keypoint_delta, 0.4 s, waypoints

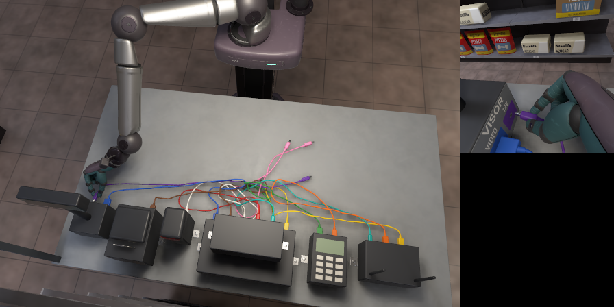R -533 1113 355, -18 71 -68, -97 0 26, 1, tips 14 34 125, 16 55 126, 7 45 63, -10 43 55, -22 42 51. Base. Camera 1950, -6 91 40, 100 7 0

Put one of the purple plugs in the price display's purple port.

R492489491513515516521515511t504520493i504480492m500500500r500500500l500500500
